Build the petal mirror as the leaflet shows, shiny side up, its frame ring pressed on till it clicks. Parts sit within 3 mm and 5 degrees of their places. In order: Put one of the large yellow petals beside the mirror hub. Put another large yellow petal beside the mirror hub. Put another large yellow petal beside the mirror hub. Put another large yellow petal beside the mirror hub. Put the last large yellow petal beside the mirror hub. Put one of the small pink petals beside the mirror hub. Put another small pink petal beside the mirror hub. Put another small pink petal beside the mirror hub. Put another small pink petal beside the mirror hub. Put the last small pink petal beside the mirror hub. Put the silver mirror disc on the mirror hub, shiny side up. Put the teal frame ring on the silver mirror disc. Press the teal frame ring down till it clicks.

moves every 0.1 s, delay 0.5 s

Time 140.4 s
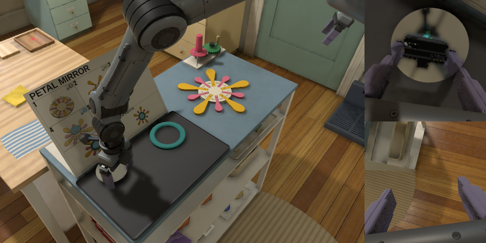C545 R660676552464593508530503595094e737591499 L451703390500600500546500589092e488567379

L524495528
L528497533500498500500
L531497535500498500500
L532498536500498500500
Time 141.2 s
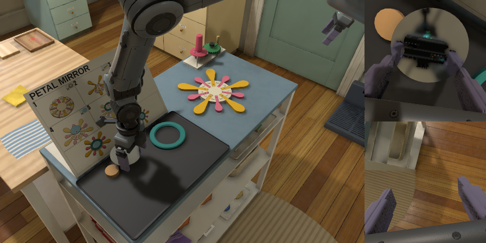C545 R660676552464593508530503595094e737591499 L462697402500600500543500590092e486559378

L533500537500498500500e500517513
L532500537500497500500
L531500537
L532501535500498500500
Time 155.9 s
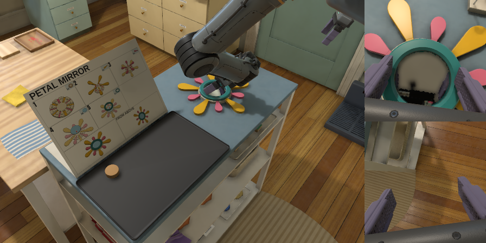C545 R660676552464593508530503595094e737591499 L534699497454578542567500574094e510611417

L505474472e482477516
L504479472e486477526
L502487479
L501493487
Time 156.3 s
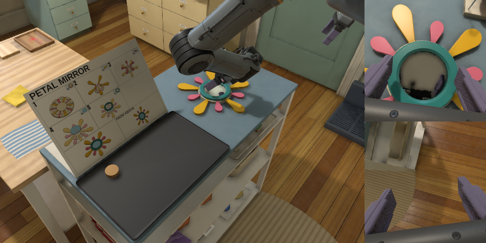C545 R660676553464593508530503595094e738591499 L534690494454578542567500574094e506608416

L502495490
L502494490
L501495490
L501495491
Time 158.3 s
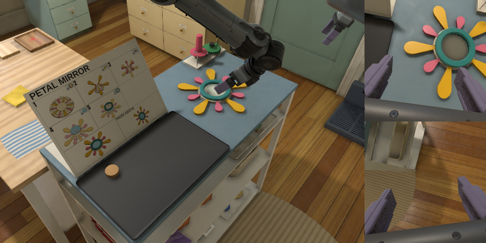C545 R660676552464593508530503595094e737591499 L539666459454578542567500574094e490572440

hold
hold
hold
hold
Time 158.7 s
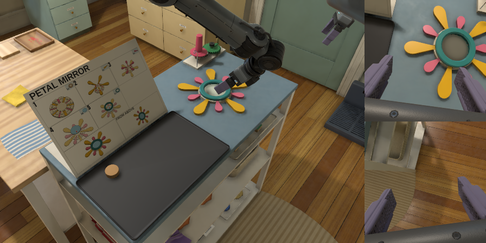C545 R660676552464593508530503595094e737591499 L539666459454578542567500574094e489572439

hold
hold
hold
hold
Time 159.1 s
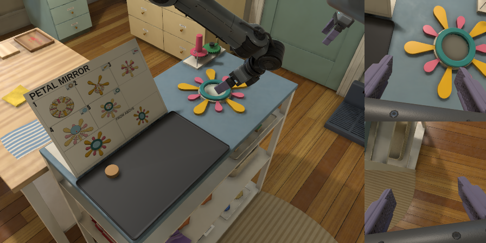C545 R660676552464593508530503595094e737591499 L539666459454578542567500574094e489572439

hold
hold
hold
hold
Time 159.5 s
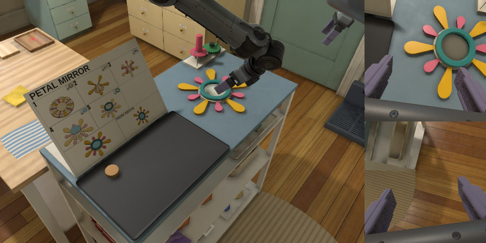C545 R660676552464593508530503595094e737591499 L539666459454578542567500574094e489572439

done
